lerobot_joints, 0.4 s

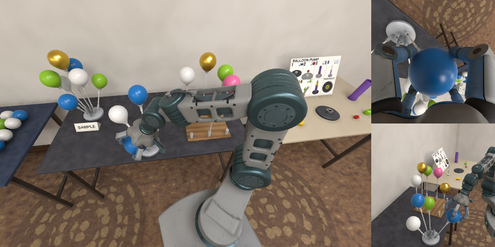R joints 57 -111 1 119 2 29 -26, 421 208 1033, 34 40 -85, 12 88 46, 90, tips 0 -55 157, 54 0 157, 0 54 158, -54 0 157. Torso joints 595. Base. Camera 13 136 1564, 62 -23 -75, -34 -94 0
{"j1.pos": 57.1, "j2.pos": -110.8, "j3.pos": 0.6, "j4.pos": 119.3, "j5.pos": 2.5, "j6.pos": 28.8, "j7.pos": -26.2, "grip.pos": 56, "thumb_x.pos": 0.0, "thumb_y.pos": -54.7, "thumb_z.pos": 157.0, "index_x.pos": 54.3, "index_y.pos": 0.0, "index_z.pos": 157.4, "middle_x.pos": 0.0, "middle_y.pos": 53.9, "middle_z.pos": 157.5, "ring_x.pos": -54.3, "ring_y.pos": 0.0, "ring_z.pos": 157.4, "t1.pos": 594.5, "forward.pos": 0.0, "left.pos": 0.0, "turn_left.pos": 0.0}

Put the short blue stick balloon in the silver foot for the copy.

{"j1.pos": 57.2, "j2.pos": -109.5, "j3.pos": 2.3, "j4.pos": 120.1, "j5.pos": 1.6, "j6.pos": 26.3, "j7.pos": -26.9, "grip.pos": 47, "thumb_x.pos": 0.0, "thumb_y.pos": -39.0, "thumb_z.pos": 154.0, "index_x.pos": 29.4, "index_y.pos": 0.0, "index_z.pos": 151.7, "middle_x.pos": 0.0, "middle_y.pos": 30.0, "middle_z.pos": 151.9, "ring_x.pos": -29.5, "ring_y.pos": 0.0, "ring_z.pos": 151.6, "t1.pos": 594.5, "forward.pos": 0.0, "left.pos": 0.0, "turn_left.pos": 0.0}
